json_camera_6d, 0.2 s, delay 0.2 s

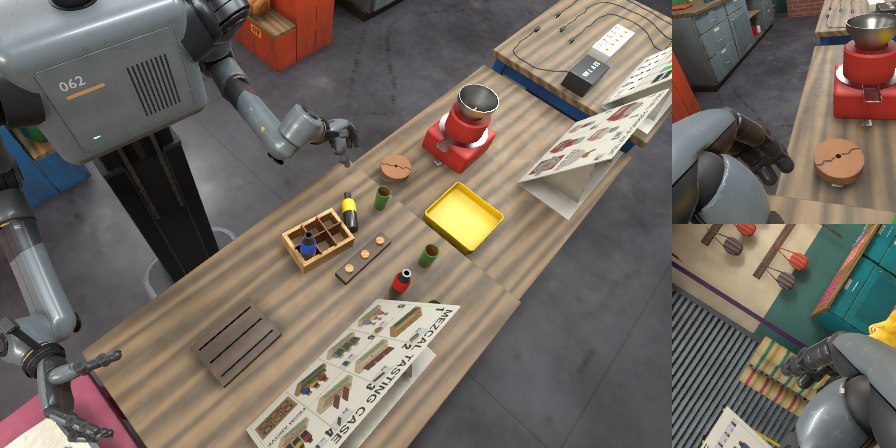R -388 283 684, 100 -6 -3, 3 86 -51, 96, tips 17 -13 122, 29 106 123, 6 107 125, -18 107 121. L 36 -190 1080, 37 58 73, -26 82 -52, 52, tips 16 -12 124, 27 -81 125, 6 -81 125, -13 -40 66. Camera 979, 8 -51 -86
{"right": {"position": [-0.388, 0.283, 0.684], "rotation": [-0.056, -0.512, -0.857, 0.031, 0.857, -0.514], "gripper": 0.096, "thumb": [0.017, -0.013, 0.122], "index": [0.029, 0.106, 0.123], "middle": [0.006, 0.107, 0.125], "ring": [-0.018, 0.107, 0.121]}, "left": {"position": [0.036, -0.190, 1.080], "rotation": [0.893, -0.003, -0.451, -0.259, 0.815, -0.518], "gripper": 0.052, "thumb": [0.016, -0.012, 0.124], "index": [0.027, -0.081, 0.125], "middle": [0.006, -0.081, 0.125], "ring": [-0.013, -0.040, 0.066]}}

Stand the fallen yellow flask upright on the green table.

{"right": {"position": [-0.387, 0.283, 0.684], "rotation": [-0.056, -0.512, -0.857, 0.033, 0.857, -0.514], "gripper": 0.096, "thumb": [0.017, -0.013, 0.122], "index": [0.029, 0.106, 0.124], "middle": [0.006, 0.107, 0.125], "ring": [-0.018, 0.107, 0.121]}, "left": {"position": [0.037, -0.170, 1.084], "rotation": [0.802, 0.161, -0.576, -0.497, 0.715, -0.491], "gripper": 0.056, "thumb": [0.017, -0.010, 0.124], "index": [0.027, -0.083, 0.125], "middle": [0.006, -0.083, 0.125], "ring": [-0.013, -0.041, 0.066]}}
